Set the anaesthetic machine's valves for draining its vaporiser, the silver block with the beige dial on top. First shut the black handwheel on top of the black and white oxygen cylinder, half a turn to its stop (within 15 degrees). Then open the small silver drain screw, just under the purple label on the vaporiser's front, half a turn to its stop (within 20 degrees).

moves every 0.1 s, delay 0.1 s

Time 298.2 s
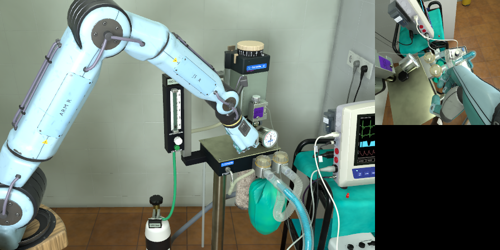C526 R537634502479572567584548475009t517530607i518564608m506543575r490540566l478539560e455537426

R536480537502475513500
R533486535504476512500
R531492533505478511500
R526498530506482509500
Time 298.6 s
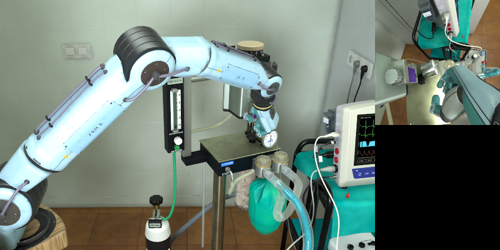C526 R549629514450564558579561501009t517530607i518564608m506543575r490540566l478539560e475556428

R522503526506485507500
R515504518505490505500
R509504511504493504500
R504502505
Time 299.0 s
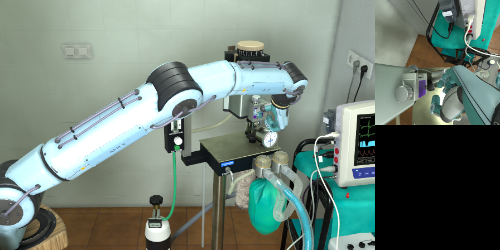C526 R555630521437557553573566516009t517530607i518564608m506543575r490540566l478539560e486573435

hold
hold
R498498500
hold
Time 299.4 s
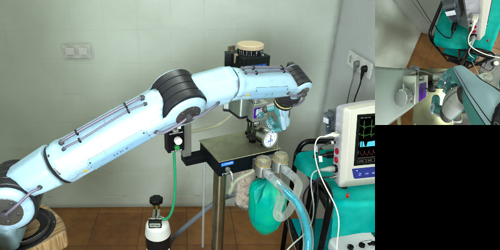C526 R555631522436556553573567518009t517530607i518564608m506543575r490540566l478539560e487576436

hold
hold
R498498500
R498498501
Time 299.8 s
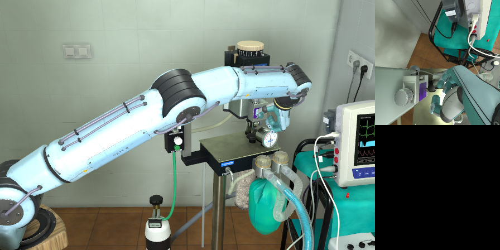C526 R555630522436556553573567517009t517530607i518564608m506543575r490540566l478539560e487575436

hold
hold
R498498500
hold
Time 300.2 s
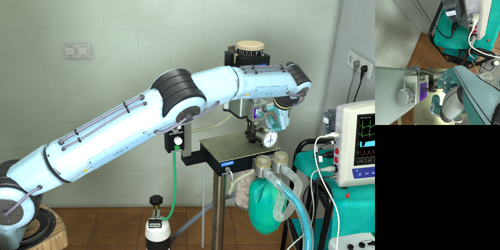C526 R555630522436556553573567517009t517530607i518564608m506543575r490540566l478539560e487575436

hold
R496501503
R494503508
R492504513
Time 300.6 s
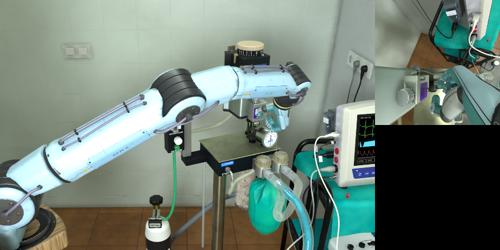C526 R554631523436556553573567517009t517530607i518564608m506543575r490540566l478539560e486575437

R491504515
R492503514
R493501511t500502500i500498500e500502503
R495500507t500505500i500495500
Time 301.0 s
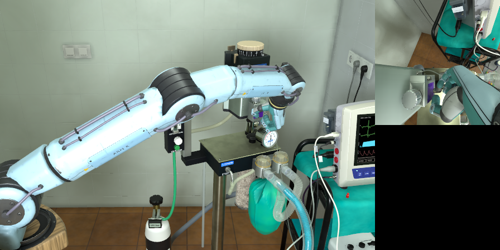C526 R552632528436556553573566517008t517530607i518564608m506543575r490540566l478539560e486575439

hold
Ri500495500
Ri501495500
Rt502501500i501495500
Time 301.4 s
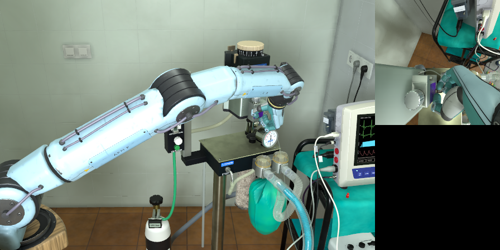C526 R552632528436556553573566517001t516535606i518558608m506543575r490540566l478539560e486576439

Rt502502500i500500499
Rt502503500i500501499
Rt501503500
Rt501503500
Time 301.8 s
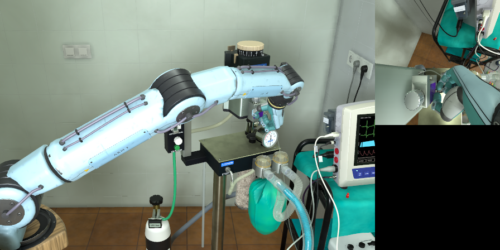C526 R552632528436556553573566517000t517537606i519559608m506543575r490540566l478539560e486576439

hold
Rt501503500
hold
Rt501502499i500496499m500500499
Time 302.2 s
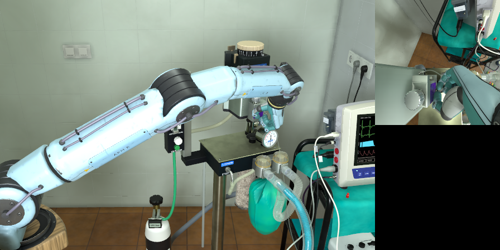C526 R552632528436556553573566517000t516539606i519559608m506543575r490540566l478539560e486576439

Rm500500498r500500498l500500498
R497499504t502502498i501495498m500500497
R496499505t502504498m500500497r500500498l501500498
R495498506501500497500i501495497m500500497r500501498l501501498
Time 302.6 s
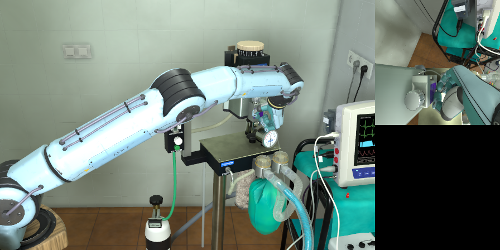C526 R552633529436556553573566517000t516539606i518558608m506543572r490540564l478539558e486576439

R495498506503500494500t502505497i501494497r500501498
R495498506506499488500t502506497m500500498r500501498l500501498
R495498506508499482500
R495498506510499477500t502507497i501493496r500500499
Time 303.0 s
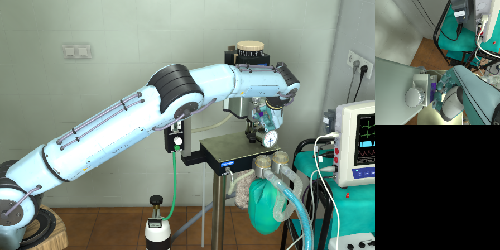C526 R553633529443560556580556521000t516538605i518558607m506543569r490541562l479540556e484570434

R495498506511500474500
R495498506512500472500t502508497i502491496m500500499r500500499l500500499
R495498506512500471500t502509496
R495498506512499471500
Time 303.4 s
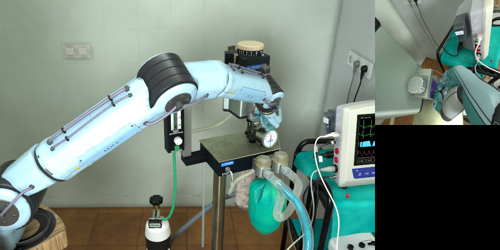C526 R553633529464567565593525526000t516538605i519557607m506543568r490541561l478540555e481563423

R495498507512499471500t503511495i502490495m500501499r500501499
R495498507513499471500
R495498507513500471500t502512494i501489494m500500498r499501498l500500499
R495498508513500472500
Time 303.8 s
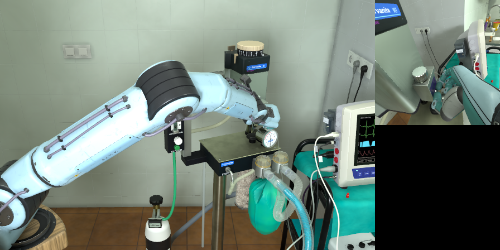C526 R554633529487566574596488527000t516538606i520557607m506544567r490542560l478540554e483566411

R495498507512500472500t503514493i501489493m500500499e518533477
R496498507512499472500e519538480
R496498507512499471500t504515492i503488492m500501499r500500499l501501499
R496498507513500471500
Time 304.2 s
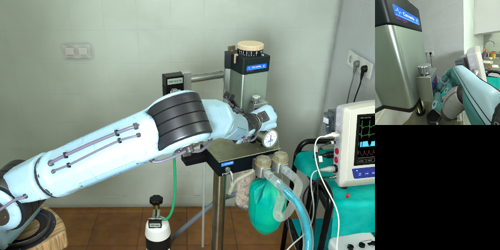C526 R555633529508556582586454523000t516537606i519557607m506544566r490542558l478541553e489579402

R496498507513500471500t504516491i503487492m500500499
R497497507513500471500
R497497507513500472500t504517490i503486491m500500499r500501499l500500499
R497497507512500473500
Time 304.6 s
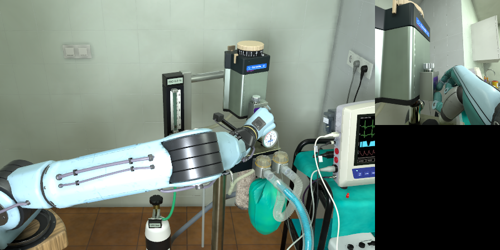C526 R555632530524538589565425514000t516537605i519556607m507544565r490542558l478541553e495595399

R497497507511500476500t504519489i503485490m500500499r500501499
R497496507509499481500
R497496507506499487500t503515492i502488493r500500499
R498496505503500492500t501505498i500496498r500499500
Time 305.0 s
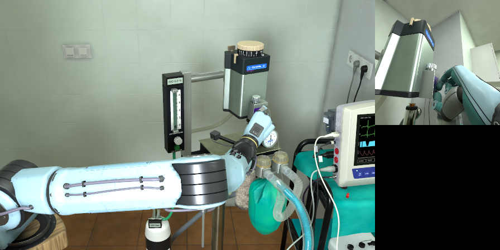C526 R555632530531522593545411506000t516537605i520556607m507544564r490543557l478541552e498607400

R498495504t500499500i499500500r500500501
R499496502i499501500e501505501
R500496500t500499500i500502500
R501497497i500503501
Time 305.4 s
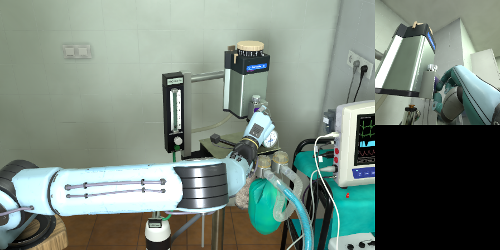C526 R555632530532520593542409505000t515535605i519556606m507544564r490543558l478541552e498608400

R502497495500500501500t500497500i499505501r500500499
R502498495498500505500t500495501i499505500
R501498497496500511500t501495501
R500498498491500519500t501498500i500502500m500499504r500499502l500499502
